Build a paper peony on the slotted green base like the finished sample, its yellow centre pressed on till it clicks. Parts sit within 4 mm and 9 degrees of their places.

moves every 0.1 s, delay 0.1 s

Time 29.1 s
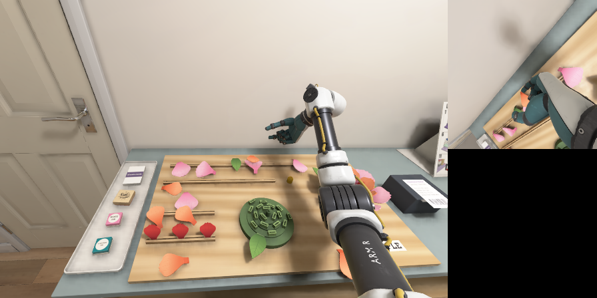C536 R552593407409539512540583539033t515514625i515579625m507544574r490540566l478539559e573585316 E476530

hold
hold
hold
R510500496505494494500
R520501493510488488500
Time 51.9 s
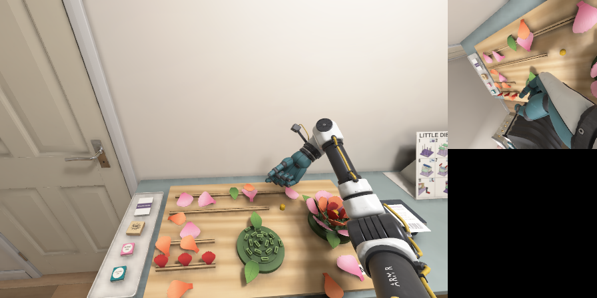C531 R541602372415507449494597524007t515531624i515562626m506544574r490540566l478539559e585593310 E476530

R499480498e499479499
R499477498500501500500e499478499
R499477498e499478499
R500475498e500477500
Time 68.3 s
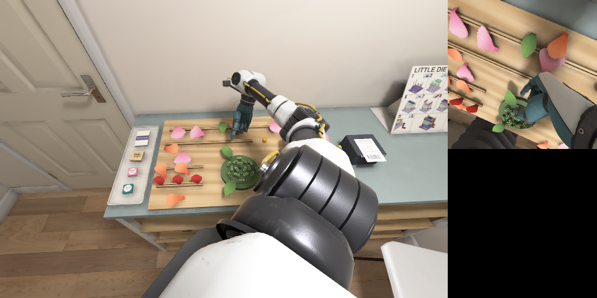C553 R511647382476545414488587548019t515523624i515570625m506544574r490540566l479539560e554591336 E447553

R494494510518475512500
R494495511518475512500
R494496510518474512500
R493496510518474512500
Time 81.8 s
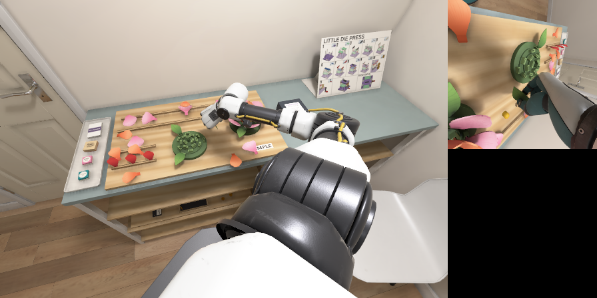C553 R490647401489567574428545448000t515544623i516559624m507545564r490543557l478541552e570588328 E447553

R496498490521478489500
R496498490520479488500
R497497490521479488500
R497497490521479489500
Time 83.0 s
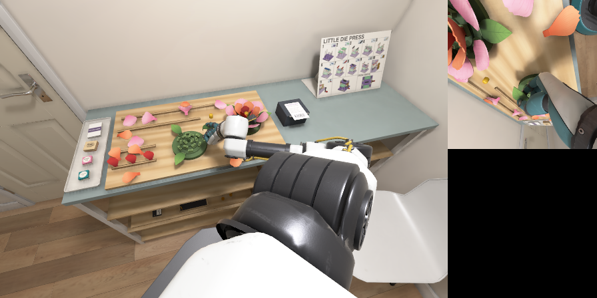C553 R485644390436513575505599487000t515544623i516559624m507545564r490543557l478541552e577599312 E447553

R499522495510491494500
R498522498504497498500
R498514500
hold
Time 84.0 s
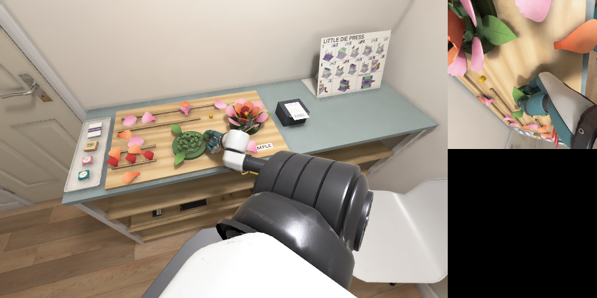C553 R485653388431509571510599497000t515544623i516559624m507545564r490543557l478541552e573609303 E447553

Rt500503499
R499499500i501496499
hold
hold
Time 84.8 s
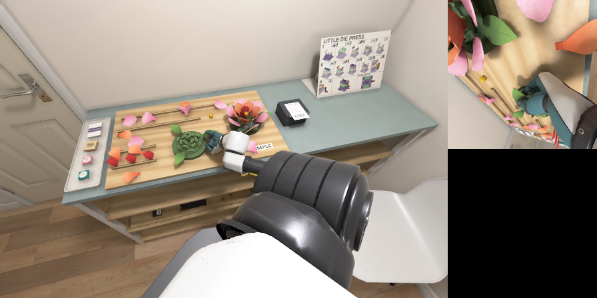C553 R485654389430506571510599501000t515544623i516558624m507545564r490543557l478541552e572611301 E447553

R499502500
R499503500
R499503499
R499503499
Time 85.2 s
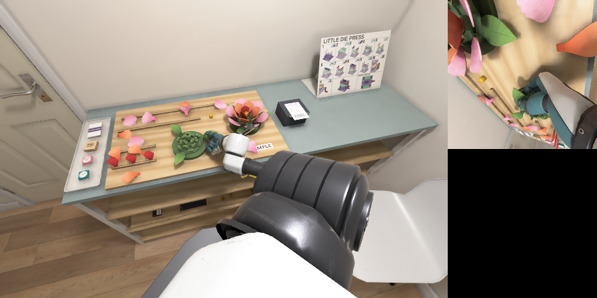C553 R485655389430506571510599501000t515544623i516558624m507545564r490543557l478541552e571612300 E447553

R499503499
R498503499
R498503499
R498504500
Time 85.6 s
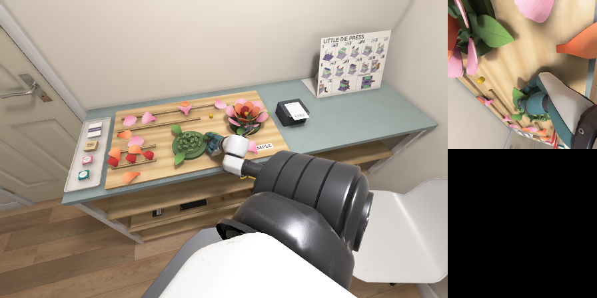C553 R485657389430506571510600501000t515544623i516558624m507545564r490543557l478541552e570613299 E447553

hold
Ri500497499
R499498499
hold
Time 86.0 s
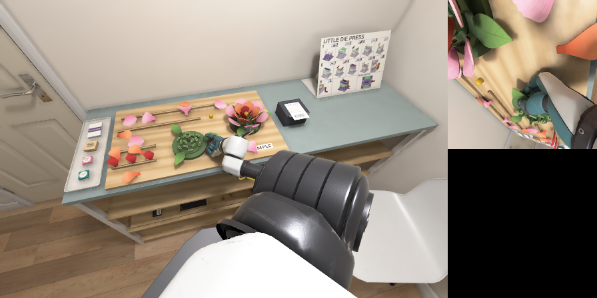C553 R485658389430506571510600501000t515544623i516558624m507545564r490543557l478541552e569614299 E447553

hold
R499500500t500502500i500498500
R499501500t501500500i501500500
Rt500498500i500502500
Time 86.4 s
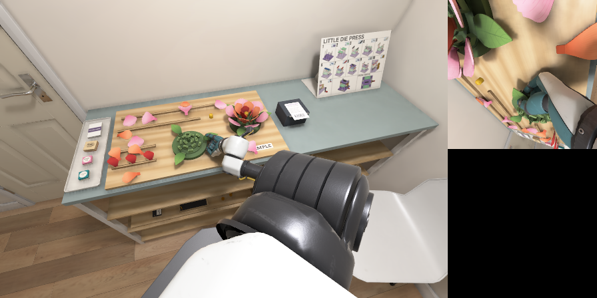C553 R485658389430506571510599501000t515544624i516559624m507545564r490543557l478541552e569614299 E447553

Rt500496500i500504500
hold
Rt500491500m500500502r500499502l500499502
Rt500491501i499499501m500501504r500500504l501498503
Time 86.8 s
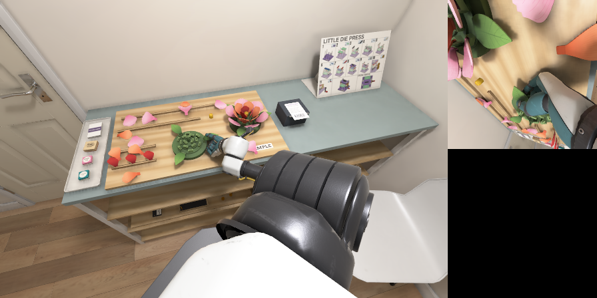C553 R485658389430506571510599501000t515540624i516562624m507545564r490543557l478541552e569614299 E447553

R504499495i499499501m500499507r500498505l500499505
R513500487501500500500t500496501i499500501r500500504
R520494481t500486500i500512500r500500502l500500503
R523481479t500476500i500523500m499500502r500500502
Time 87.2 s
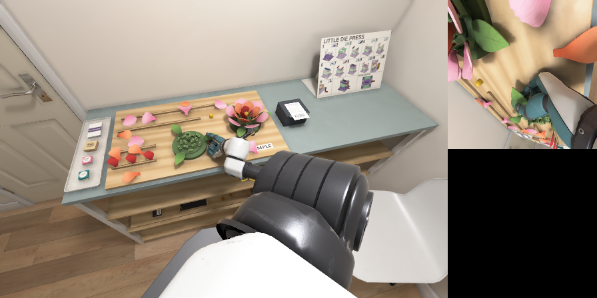C553 R488659385430506571510599502007t515531625i515563626m507544571r490542562l478540557e575610297 E447553

R516469483500501500500m499500502r500500502l500500502
R506464491500501501500m500500503
R497465500499506505500r500499501l501500501
R492472509496514511500i500501500r500499501
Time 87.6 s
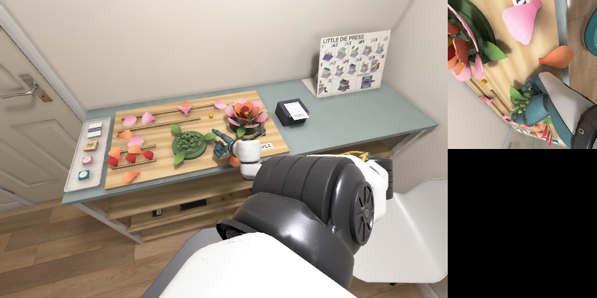C553 R494647380431505572509600502040t515509625i515585626m506544574r490542564l478540559e586589311 E447553

R490481518492520516500
R490490525488522517500r500499501
R490496530485521517500
R489500533483520517500
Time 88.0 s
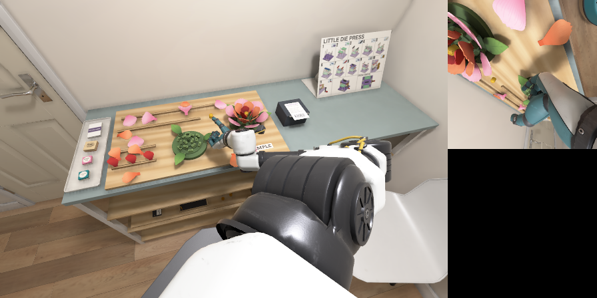C553 R492640389452503588487599489042t515508625i515585626m507544574r490540566l479539559e580596312 E447553

R488503535482520517500
R487506535482519516500
R488509532482518515500
R489512528483516513500
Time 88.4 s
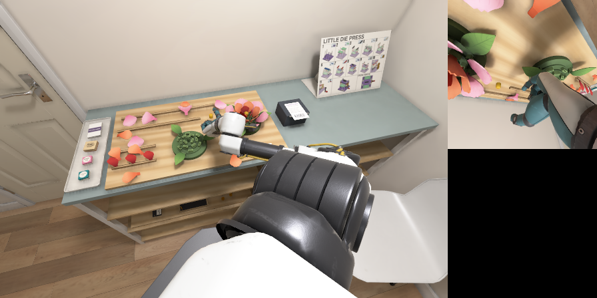C553 R488643403475518595459587473042t515508625i515585626m507544574r490540566l479539559e566606315 E447553

R492511520487512510500
hold
R499500501
hold
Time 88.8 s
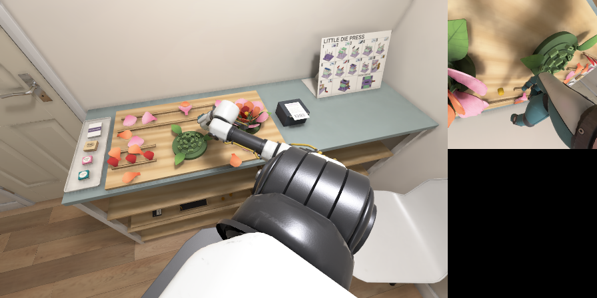C553 R486647410485530594445577467042t515508625i515585626m507544574r490540566l479539559e560609317 E447553

R500498499
hold
B505498505
B516494515
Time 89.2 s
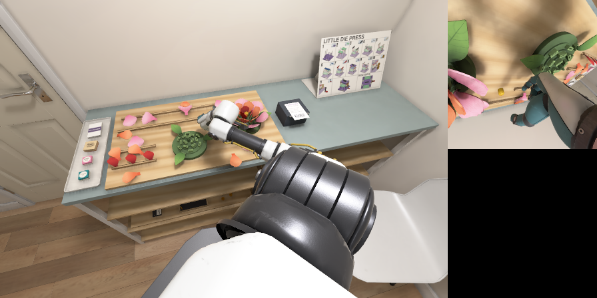C553 R486647410485530594446577467042t515508625i515585626m507544574r490540566l479539559e558609318 E447553

B527490525
B536488532
B541486537
B541486537
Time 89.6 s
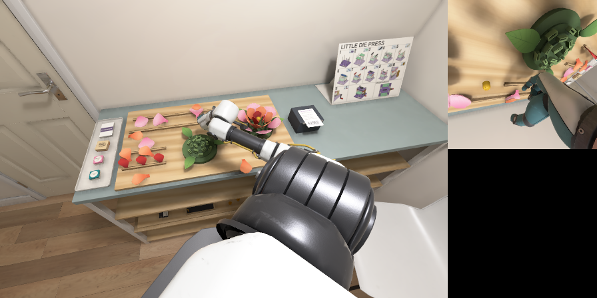C553 R485647411485530594446577467042t515508625i515585626m507544574r490540566l479539559e554610321 E447553

B538487535
B530490528
B520493519
hold
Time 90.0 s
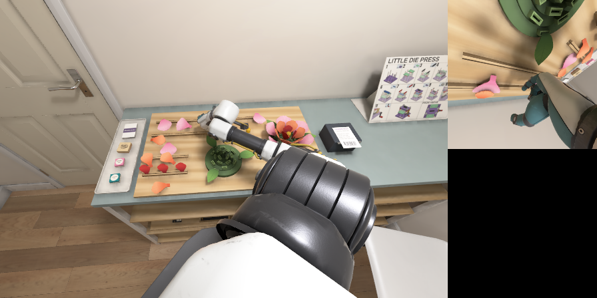C553 R487648409485530594446577467042t515508625i515585626m507544574r490540566l479539559e560609316 E447553

hold
hold
hold
hold
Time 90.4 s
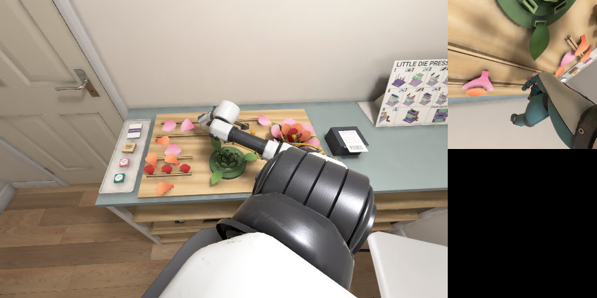C553 R486646410485529594446577467042t515508625i515585626m507544574r490540566l479539559e559609318 E447553

hold
hold
hold
hold
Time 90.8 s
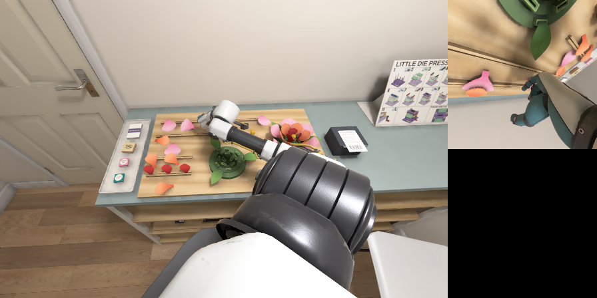C553 R486647410485530594446577467042t515508625i515585626m507544574r490540566l479539559e560609317 E447553

hold
hold
R483499500494503507500
R466500500488507514500
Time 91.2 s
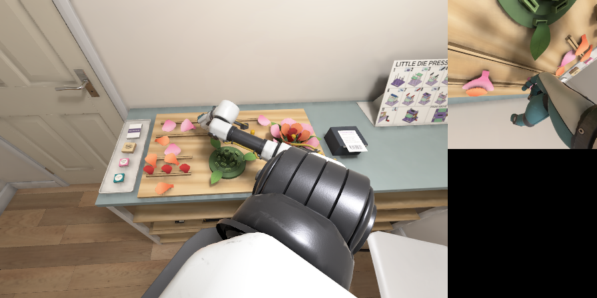C553 R486647410485530594445577467042t515508625i515585626m507544574r490540566l479539559e557610317 E447553

R452499500483509519500
R446500499480510520500
R443499500478510521500
R443498499477509520500
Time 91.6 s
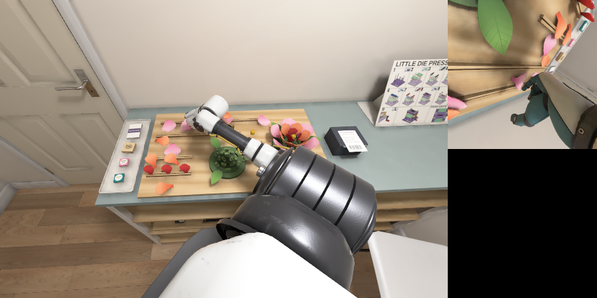C553 R467648410487549586423550460042t515508625i515585626m507544574r490540566l479539559e537616319 E447553

R444498499477509519500
R445499498477509519500
R450506498479508517500
R458513498482507515500
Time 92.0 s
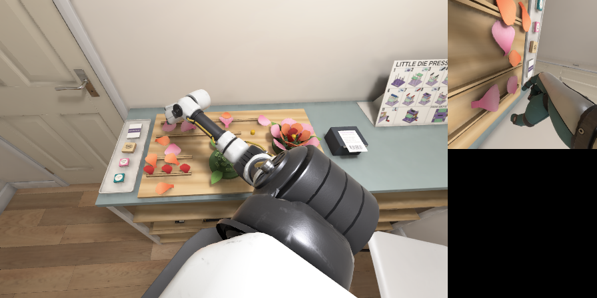C553 R444650410481570569409513460042t515508625i515585626m507544574r490540566l479539559e517613323 E447553

R475519498489504509500
R491520498
R500513498
hold
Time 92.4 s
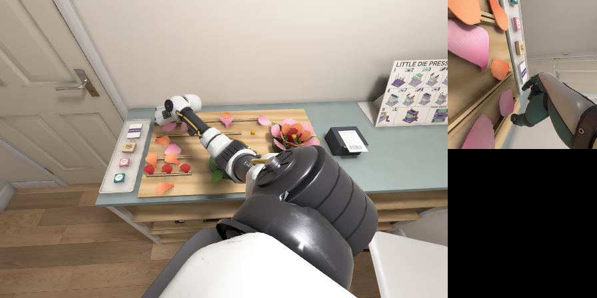C553 R435658409476577559407498464042t515508625i515585626m507544574r490540566l479539559e510611324 E447553

hold
R500498498500500500500
hold
hold
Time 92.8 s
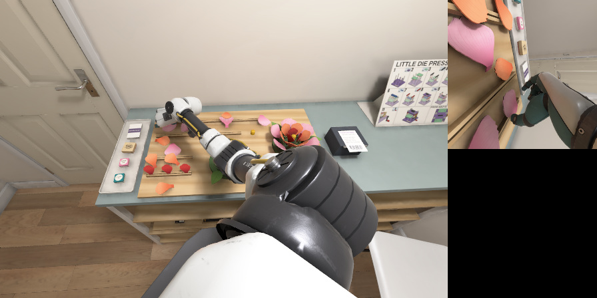C553 R435659409476577560407498464042t515508625i515585626m507544574r490540566l479539559e510611324 E447553

hold
R501497498
hold
hold
hold
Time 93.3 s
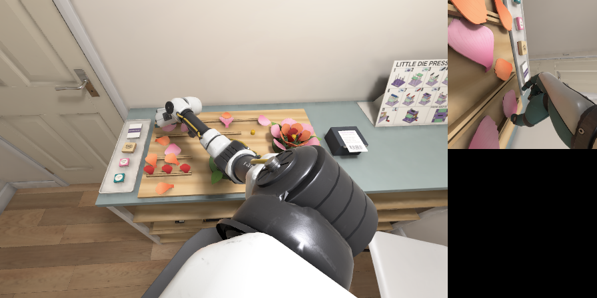C553 R435659409476577560407498464042t515508625i515585626m507544574r490540566l479539559e510612324 E447553

R500499499
R500501500
R500504499
R500506498
R500507498
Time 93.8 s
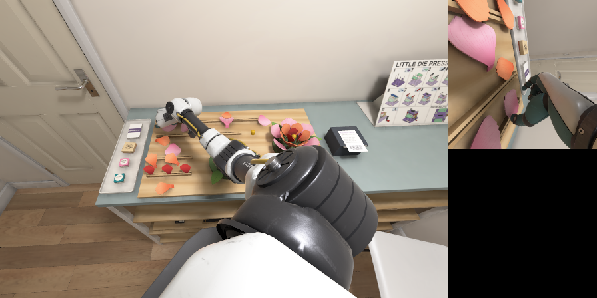C553 R435661409476577559407498464042t515508625i515585626m507544574r490540566l479539559e509611324 E447553

R500506499
R500505499
R500504498
hold
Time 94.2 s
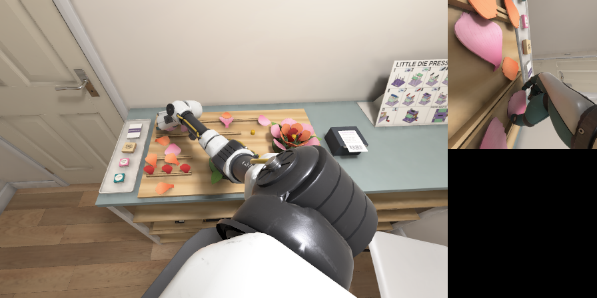C553 R435664409476577560407498464042t515508625i515585626m507544574r490540566l479539559e508611324 E447553

hold
hold
Rt500504500i500495500
hold
Ri500496500
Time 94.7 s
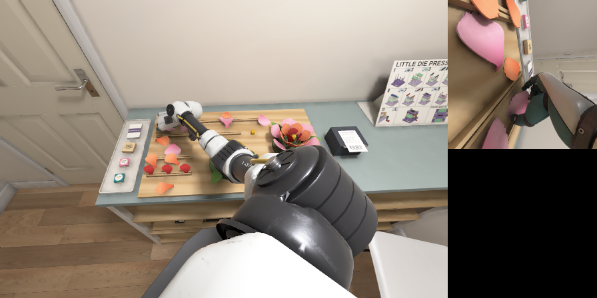C553 R435664409476577560407498464039t515510625i515582626m507544574r490540566l479539559e508611324 E447553

Rt501503500i500495500
Rt501503500i500495500
Rt500504500i500495500
Rt500504500i500495500
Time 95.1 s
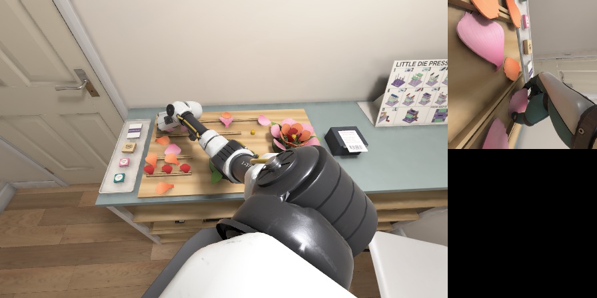C553 R435664409476577560407498464032t515513625i515576626m507544574r490540566l479539559e508611324 E447553

Rt500504500i500495500
Rt500504500i500494500
Rt500505500i500494500
Rt500505500i500494500
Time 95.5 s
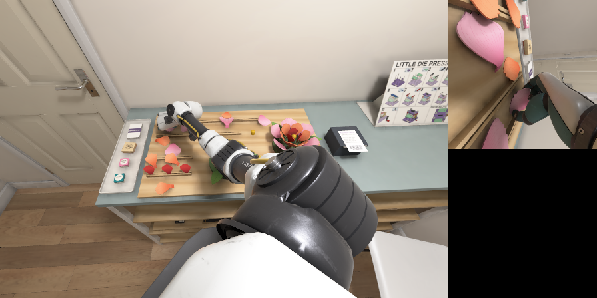C553 R435664409476577560407498464024t515518625i515570626m507544574r490540566l479539559e508611324 E447553

Rt500501500i500499500
Rt500507499i500493498m500500499r500500499
Rt501513497i502487496m500500497r500500497l500500497
Rt501511498i501489497
